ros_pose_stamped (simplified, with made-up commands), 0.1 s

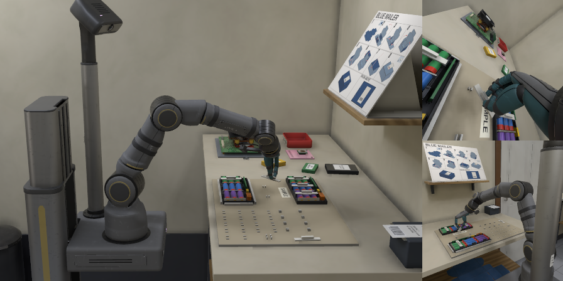R 533 157 67, 7 6 -100, 42 90 8, 4, tips 13 29 104, 20 48 104, 5 44 105. Base. Camera 264 -1561 668, 3 96 -27, 100 -3 1
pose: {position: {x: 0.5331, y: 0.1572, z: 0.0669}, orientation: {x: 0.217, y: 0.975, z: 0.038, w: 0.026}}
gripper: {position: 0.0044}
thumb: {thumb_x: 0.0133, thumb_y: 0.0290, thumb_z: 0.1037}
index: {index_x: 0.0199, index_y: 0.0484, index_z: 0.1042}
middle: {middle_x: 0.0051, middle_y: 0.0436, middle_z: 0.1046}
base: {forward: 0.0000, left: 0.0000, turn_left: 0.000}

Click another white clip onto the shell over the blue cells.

pose: {position: {x: 0.4664, y: 0.1529, z: 0.0718}, orientation: {x: 0.081, y: 0.995, z: 0.035, w: 0.040}}
gripper: {position: 0.0000}
thumb: {thumb_x: 0.0143, thumb_y: 0.0420, thumb_z: 0.0992}
index: {index_x: 0.0187, index_y: 0.0430, index_z: 0.1028}
middle: {middle_x: 0.0044, middle_y: 0.0363, middle_z: 0.1013}
base: {forward: 0.0000, left: -0.0001, turn_left: 0.000}
